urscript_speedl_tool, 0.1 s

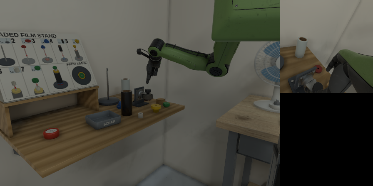R 50 196 1081, -18 97 13, 18 -10 98, 35, tips 15 12 124, 15 81 125, 6 44 74, -10 40 66. Base. Camera 1257, 0 25 97, 100 0 0

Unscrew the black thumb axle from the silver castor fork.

speedl(in_tool([-0.001, 0.001, 0.025, 0.17, -0.23, 0.31]), a=5)
rq_move(162)
set_thumb([0.000, 0.000, 0.000])
set_index([0.000, 0.000, 0.000])
set_middle([0.000, 0.000, 0.000])
set_ring([0.000, 0.000, 0.000])
set_base([0.000, 0.000, 0.00])
